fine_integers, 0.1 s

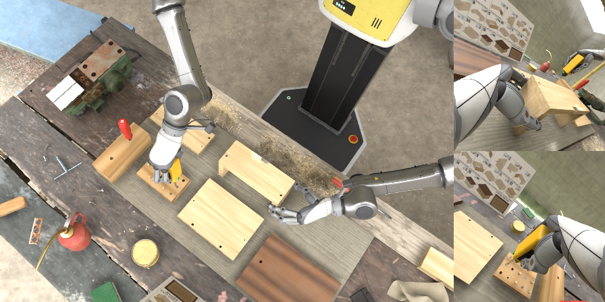R 767 -169 998, 2 1 -100, 100 9 2, 35, tips 14 24 134, 26 75 136, 8 76 135, -12 46 61. L 599 116 891, -2 -94 -33, -100 2 0, 85, tips 10 0 134, 26 -103 137, 7 -100 136, -10 -100 132. Base. Camera 999 182 2055, -33 -23 -92, -61 79 2
76650,-16930,99757,21110,23193,300,3532,1423,2406,13391,2580,7534,13561,804,7583,13514,-1157,4633,6061,59873,11577,89119,14369,-14628,10166,8526,1026,20,13409,2574,-10271,13745,746,-9980,13568,-1035,-9997,13156,0,0,0

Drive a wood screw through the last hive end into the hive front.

76610,-16872,99592,21110,23201,304,2037,2023,6805,11591,2260,5073,12763,623,5310,12600,-1107,4618,6049,59862,11577,89139,14371,-14651,10183,7042,324,-4772,12810,2485,-8603,13946,625,-8240,13359,-1033,-9208,13171,4,1,-1
